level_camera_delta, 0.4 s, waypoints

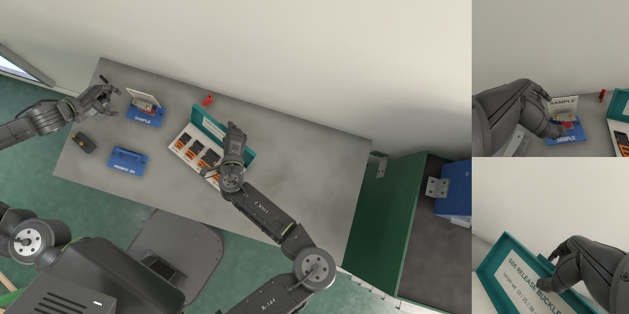R -6 941 224, -16 84 52, 27 -47 84, 24, tips 13 14 105, 13 65 105, 5 37 62, -8 34 55, -18 33 50. L -334 890 298, 59 81 -4, -7 0 -100, 34, tips 13 -7 104, 13 -71 105, 5 -36 62, -8 -33 56, -18 -32 51. Base. Camera 1911, 2 99 15, 100 -2 0

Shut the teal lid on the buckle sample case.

R463496460498500501499t500500500i500500500m500500500r500500499l500500500 L500500500500500500499t500500500i500500500m500500499r500500500l500500500 B500500500
